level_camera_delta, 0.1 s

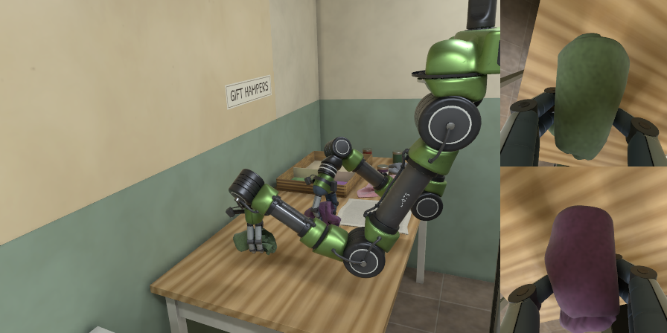R 201 576 1229, -5 100 -5, 72 8 69, 24, tips 0 -21 145, 12 20 146, -12 21 146. L -23 577 1075, 2 100 7, 19 -7 98, 25, tips 0 21 145, 12 -21 147, -12 -21 146. Base. Camera 1500, -2 29 96, 100 8 0

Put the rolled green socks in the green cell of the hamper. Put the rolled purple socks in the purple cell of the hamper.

R458490511501489500499t500500500i500499500m500500500 L459490502500501500498t500499500i500501500m500501500 B500500500
